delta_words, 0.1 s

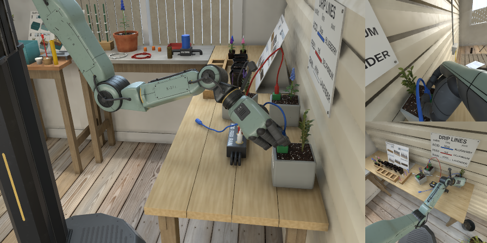R 253 456 815, 74 67 0, -1 1 -100, 2, tips 23 41 128, 24 69 131, 8 54 76, -14 52 68. Base. Camera 1385, -2 43 90, 100 5 0

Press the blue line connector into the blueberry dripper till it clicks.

R right 0 close 2t501510496i502490495m500500500r500500500 B500500500
